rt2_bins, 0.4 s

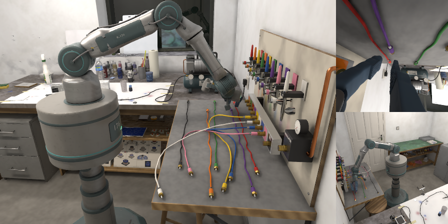R 694 291 901, 20 76 -61, -93 35 14, 25. Base. Camera 545 -966 1363, -14 91 -38, 99 13 -4

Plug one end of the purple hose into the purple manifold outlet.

0 127 128 122 128 128 135 192 128 128 128
